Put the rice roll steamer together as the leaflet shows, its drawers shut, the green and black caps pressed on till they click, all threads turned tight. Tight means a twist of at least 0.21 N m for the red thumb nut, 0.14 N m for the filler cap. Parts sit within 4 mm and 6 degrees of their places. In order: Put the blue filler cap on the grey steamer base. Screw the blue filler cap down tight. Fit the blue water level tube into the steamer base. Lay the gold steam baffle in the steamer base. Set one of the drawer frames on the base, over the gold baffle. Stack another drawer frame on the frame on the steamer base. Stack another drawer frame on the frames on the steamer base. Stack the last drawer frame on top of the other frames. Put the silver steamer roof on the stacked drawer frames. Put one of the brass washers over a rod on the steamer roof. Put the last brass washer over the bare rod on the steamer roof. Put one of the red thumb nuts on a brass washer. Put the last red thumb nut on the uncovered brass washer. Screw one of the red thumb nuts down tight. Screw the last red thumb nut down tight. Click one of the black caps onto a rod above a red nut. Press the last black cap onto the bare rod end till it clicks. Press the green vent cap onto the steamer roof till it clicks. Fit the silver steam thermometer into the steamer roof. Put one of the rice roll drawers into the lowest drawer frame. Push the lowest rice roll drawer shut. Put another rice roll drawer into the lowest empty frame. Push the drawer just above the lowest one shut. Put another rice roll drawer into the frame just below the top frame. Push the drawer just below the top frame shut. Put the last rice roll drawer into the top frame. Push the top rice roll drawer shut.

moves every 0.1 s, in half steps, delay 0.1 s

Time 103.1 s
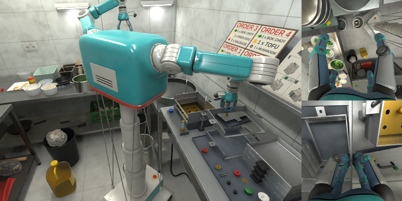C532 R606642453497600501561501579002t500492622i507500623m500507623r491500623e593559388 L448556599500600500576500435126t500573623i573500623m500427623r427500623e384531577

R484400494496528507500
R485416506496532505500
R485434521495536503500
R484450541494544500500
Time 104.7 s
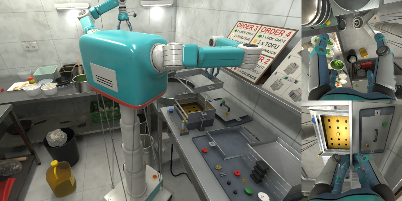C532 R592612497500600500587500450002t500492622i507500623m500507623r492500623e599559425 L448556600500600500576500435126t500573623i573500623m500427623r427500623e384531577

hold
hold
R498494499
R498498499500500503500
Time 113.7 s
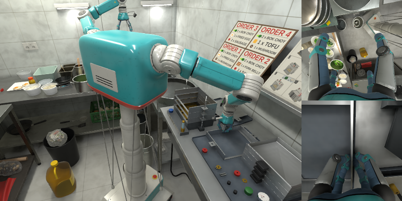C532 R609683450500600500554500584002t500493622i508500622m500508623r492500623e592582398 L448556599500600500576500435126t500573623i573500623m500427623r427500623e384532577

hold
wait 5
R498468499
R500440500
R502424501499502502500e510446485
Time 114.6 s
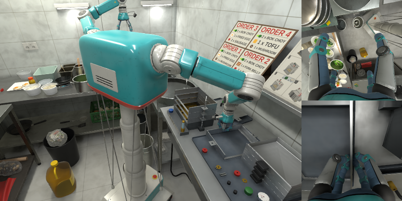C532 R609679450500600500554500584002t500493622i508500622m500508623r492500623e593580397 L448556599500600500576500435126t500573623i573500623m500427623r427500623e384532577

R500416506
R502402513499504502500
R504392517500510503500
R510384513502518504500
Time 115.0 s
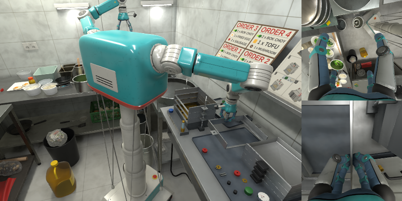C532 R610657452499600501558500582002t500493622i508500622m500508623r492500623e594565393 L448556599500600500576500435126t500573623i573500623m500427623r427500623e384532577

R513384503500524506500
R512382495499532507500
R511384493499538507500
R503400503496542507500
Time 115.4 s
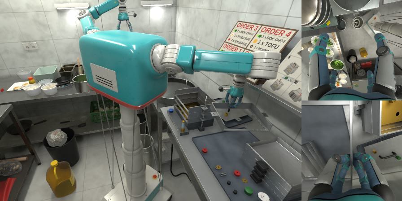C532 R612635452495600502572502569002t500493622i508500622m500508623r492500623e593556389 L448556599500600500576500435126t500573623i573500623m500427623r427500623e384532577

R496414515496542507500
R484434528498542506500
R476448540496546505500
R467464561493552502500e518504547
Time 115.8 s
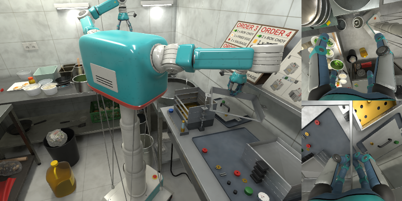C532 R610618457491600504590507542002t500493622i508500622m500508623r492500623e593549388 L448556599500600500576500435126t500573623i573500623m500427623r427500623e384532577

R458474580492558501500e524510568
R453476596491566498500
R453478602491570495500
R456480599492566494500
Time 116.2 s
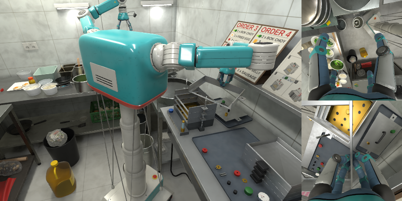C532 R601613475493600502600507498002t500493622i508500622m500508623r492500623e597551400 L448556599500600500576500435126t500573623i573500623m500427623r427500623e384531577

R461482593494562495500
R469490576497552495500
R475500560498542496500
R482510540500528497500
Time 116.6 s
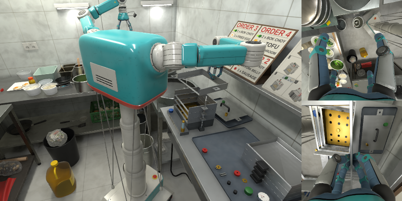C532 R594611494498600500590501457002t500493622i508500622m500508623r492500623e599554421 L448556600500600500576500435126t500573623i573500623m500427623r427500623e384531577

R489516522501516498500t499528476m499461459
R496510507
R497500500
Re500492503
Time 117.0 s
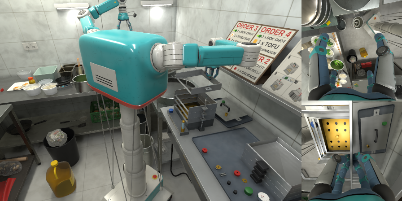C532 R592615499500600500585500447002t500493622i508500622m500508623r492500623e599557427 L448556599500600500576500435126t500573623i573500623m500427623r427500623e384531577

R498494499500500503500t499528476m499461459
Rt499528476m499461458
Rt499528476m499461458r540500456
R497498497t499528476m499461458
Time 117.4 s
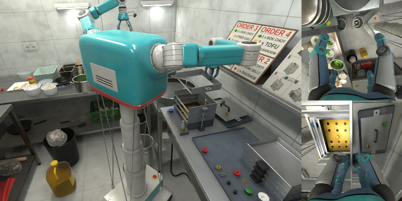C532 R592615499499600500585501447002t500493622i508500622m500508623r492500623e599556427 L448556599500600500576500435126t500573623i573500623m500427623r427500623e384531577

R495514496499500502500t499528476m499461458
R495532496t499528476m499461458
R495544496497500500500t499528476m499461458
R497548497t499528476m498461458
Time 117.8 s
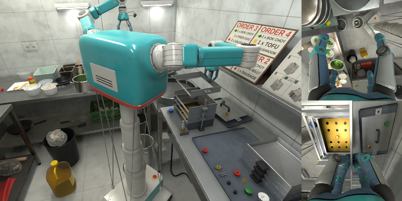C532 R592620498499600500585500447002t500493622i508500622m500508623r492500623e599558427 L448556599500600500576500435126t500573623i573500623m500427623r427500623e384531577

R497550497t499528476m498461458
R497548497500498503500t499528476m498461458
R497542497t499528476i462500460m498461458
R497534497t499528476m498461458
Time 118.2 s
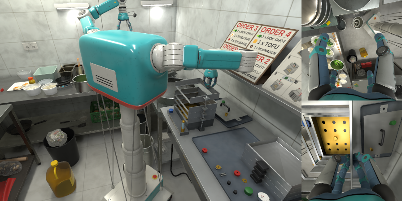C532 R592632498499600499585500448002t500493622i508500622m500508623r492500623e598564428 L448556599500600500576500435126t500573623i573500623m500427623r427500623e384531577

R497518497t499528476m498461458
R498502499t499528476m498461458
Rt499528476m498461458
Rt499528476m498461458
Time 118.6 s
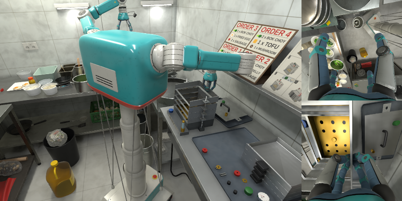C532 R592636498499600499585500448002t500493622i508500622m500508623r492500623e597567429 L448556599500600500576500435126t500573623i573500623m500427623r427500623e384531577

R498496499t499528476m498461458
R497502500t499528476m498461458
R499508502499502502500t499528476m498461458
Rt499528476m498461458
R498496499500500503500t499528477m498461459
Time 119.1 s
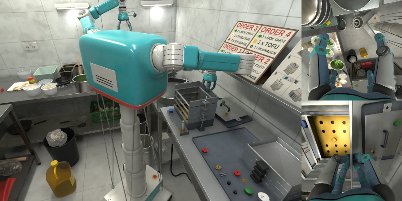C532 R592638498499600498585500447002t500493622i508500622m500508623r492500623e597568429 L448556599500600500576500435126t500573623i573500623m500427623r427500623e384531577

Rt499528477m498461459
Rt499528477m498461459
Rt499528477m498461459
Rt499528477m498461459
R498496499t499528477m498461459
Rt499528477m498461459
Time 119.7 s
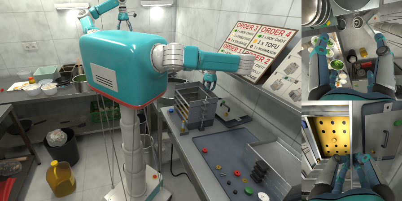C532 R592637498499600499585501447002t500493622i508500622m500508623r492500623e597568429 L448556599500600500576500435126t500573623i573500623m500427623r427500623e384531577

R498498499500500500500t499522483i469501472m498467471r534500469
Rt500508496i487500493m499487493r514500492
Rt500499500i501500500m500501500r499500500
Rt500498500i502500500m500502500r498500500
R498494499t500497499i503500499m500503499r497500499
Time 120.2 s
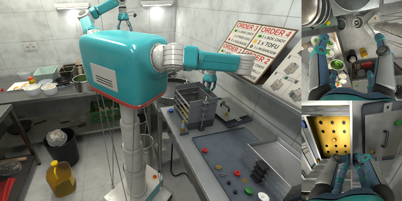C532 R592638498499600499585500447006t500491623i510500623m500510623r491500624e597568429 L448556599500600500576500435126t500573623i573500623m500427623r427500623e384531577

Rt500497499i504500499m500504499r497500499
R498496499t500487500i513500500m500512500r486500499
Rt500486500i514500500m500514500r485500499
Rt500490501i509500501m500510501r489500501
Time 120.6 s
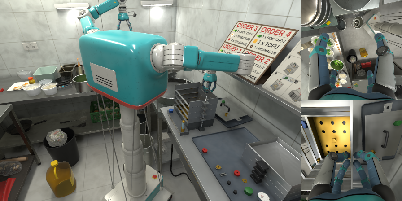C532 R592637498499600499585501447021t500482623i517500622m500517623r483500623e597568429 L448556599500600500576500435126t500573623i573500623m500427623r427500623e384531577

Rr496500501
Rm500501500
Rt500501500
R498492499
R498470499
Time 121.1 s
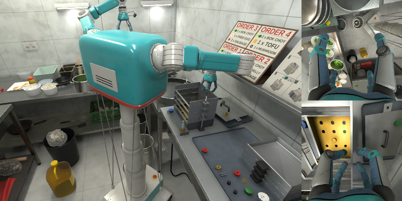C532 R592637498499600499585501447035t500476623i524500623m500524623r476500623e597568429 L448556599500600500576500435126t500573623i573500623m500427623r427500623e384531577

R498446499
R501440498500496500500e504466501
R504446498498490499500
R509464502500474497500
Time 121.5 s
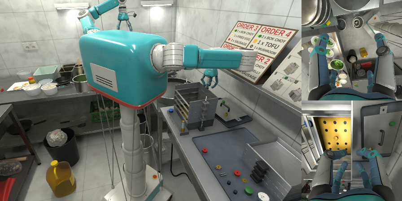C532 R592626498499600498587500450034t500476623i524500623m500524623r476500623e598562428 L448556599500600500576500435126t500573623i573500623m500427623r427500623e384531577

R513480503501460496500
R520492504502444494500
R524500502502428491500
R526508504499414489500
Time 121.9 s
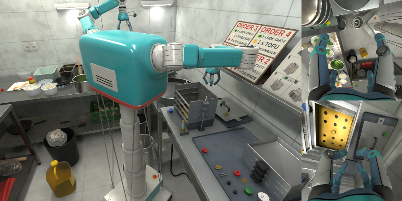C532 R595624499503600500598497482034t500476623i524500623m500524623r476500623e598560428 L448556599500600500576500435126t500573623i573500623m500427623r427500623e384531577

R527514505498408487500
R527518505496404486500e500498500
R526520504492404485500e500496500
R525520505490404484500e499500507
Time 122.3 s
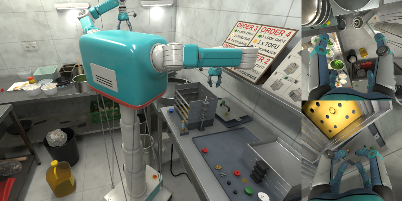C532 R602628501511599503586489549034t500476623i524500623m500524623r476500623e598561428 L448556599500600500576500435126t500573623i573500623m500427623r427500623e384531577

R523524504490402484500
R523528504487404484500
R524532502485406484500
R522532505485408484500
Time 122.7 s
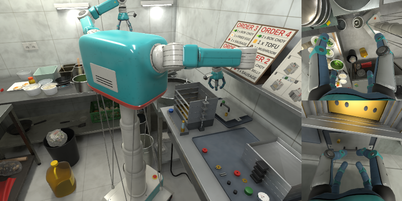C532 R608634502520598506530488595034t500476623i524500623m500524623r476500623e598561429 L448556599500600500576500435126t500573623i573500623m500427623r427500623e384532577

R520532504483410483500
R519532503480410483500e498500512
R519530503479408482500
R520528504476408482500
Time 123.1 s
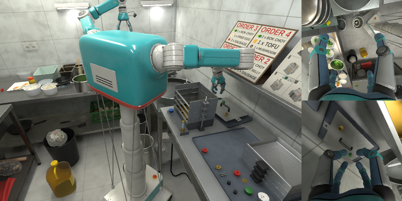C532 R613642503527596509463502593034t500476623i524500623m500524623r476500623e598563431 L448556599500600500576500435126t500573623i573500623m500427623r427500623e384532577

R519530503473408480500
R516530503473406480500
R516530503471406481500
R517528504470410480500
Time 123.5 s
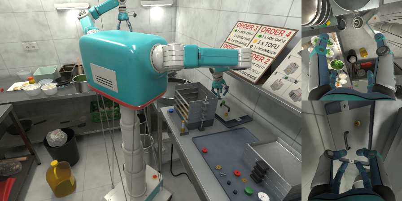C532 R617650504534593512411528536034t500476623i524500623m500524623r476500623e597565435 L448556599500600500576500435126t500573623i573500623m500427623r427500623e384532577

R519530503468410478500e494502526
R519530503467410477500
R519530503466410479500
R517530504466416479500
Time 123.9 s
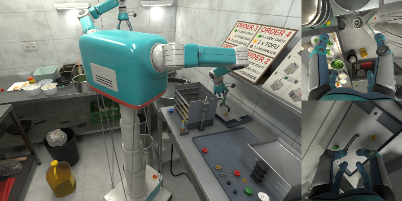C532 R621656505539591514413542474034t500476623i524500623m500524623r476500623e596565439 L448556599500600500576500435126t500573623i573500623m500427623r427500623e384531577

R519528503466420479500
R519526503469430481500
R517524504475442484500
R517528504482458487500
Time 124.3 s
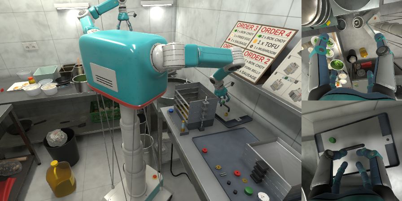C532 R626663506544588515449539423034t500476623i524500623m500524623r476500623e594567444 L448556599500600500576500435126t500573623i573500623m500427623r427500623e384531577

R517530504488472492500
R512518502493486496500
hold
hold
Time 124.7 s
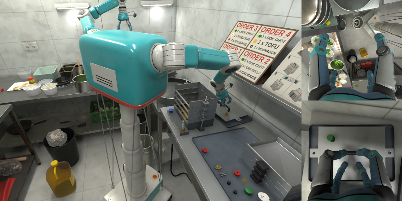C532 R629668507545588516466534412034t500476623i524500623m500524623r476500623e591572448 L448556599500600500576500435126t500573623i573500623m500427623r427500623e384531577

hold
R509506502
R519514506
R515520504
R509518502
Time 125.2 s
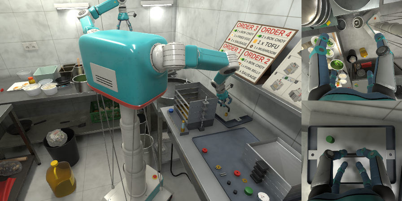C532 R631670508545588516466534412034t500476623i524500623m500524623r476500623e590574449 L448556599500600500576500435126t500573623i573500623m500427623r427500623e384531577

R504514501
R500510500500498500500
R498504499
hold
